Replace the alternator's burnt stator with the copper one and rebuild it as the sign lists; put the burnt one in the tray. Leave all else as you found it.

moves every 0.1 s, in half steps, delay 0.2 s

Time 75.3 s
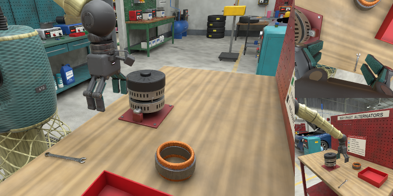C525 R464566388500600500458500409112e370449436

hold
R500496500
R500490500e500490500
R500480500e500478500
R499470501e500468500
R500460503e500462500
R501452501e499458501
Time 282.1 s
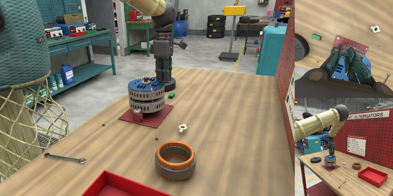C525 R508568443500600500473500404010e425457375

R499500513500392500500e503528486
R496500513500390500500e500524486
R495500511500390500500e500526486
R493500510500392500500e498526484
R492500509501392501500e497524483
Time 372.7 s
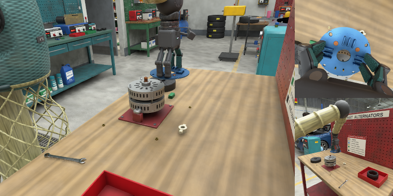C525 R511557431501600500455500410103e419450371

R435508524e480486489
R462524516e494500494
R482532507
R494520503
R499506501
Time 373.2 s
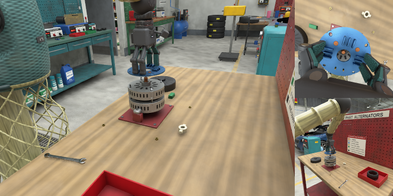C525 R491558438501600500455500410103e411444368

hold
hold
hold
hold
hold
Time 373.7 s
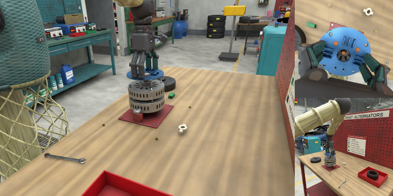C525 R491560438500600500455500410103e412445368

hold
hold
R501514501
R501530501
R501534501
R500528500
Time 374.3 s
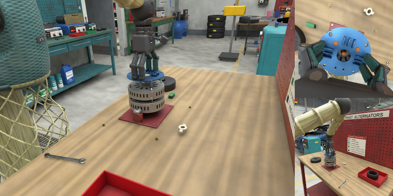C525 R491564438500600500455500410103e414446368

R499522501e508514497
R499518501
R500518500
R500518500
R499510501
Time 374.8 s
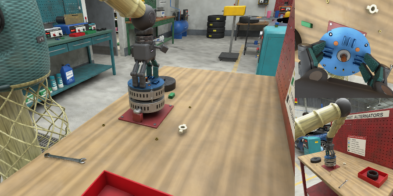C525 R491571438500600500455500410103e416449369

R499502501500498500500
hold
R500502500500500500500
hold
hold
R500498500
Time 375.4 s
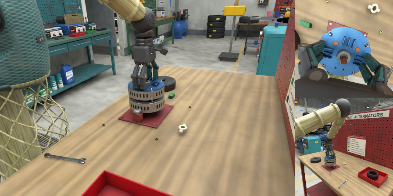C525 R491571438500600500456500410103e416450369

hold
hold
R500498503
R500500503500500500510
hold
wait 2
